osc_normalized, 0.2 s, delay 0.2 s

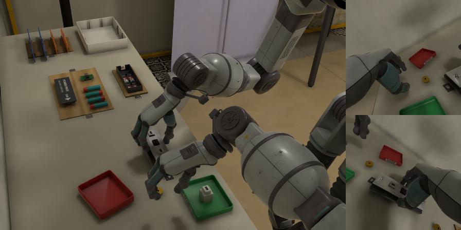R 540 -137 48, 2 0 -100, 99 11 2, 47, tips 22 25 153, 34 92 154, 9 92 154. L 565 101 90, 24 -5 -97, -97 -12 -23, 43, tips 22 -26 153, 34 -90 155, 9 -90 154. Camera 738 777 858, -21 -77 -60, -97 26 1

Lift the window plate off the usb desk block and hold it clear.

[0.002, 0.001, 0.012, 0.000, 0.000, 0.000, 0.49, 0.000, 0.000, 0.000, 0.000, 0.000, 0.000, 0.000, 0.000, 0.000, 0.000, 0.000, 0.000, 0.000, 0.000, 0.000, 0.27, 0.000, 0.000, 0.000, 0.000, 0.000, 0.000, 0.000, 0.000, 0.000]
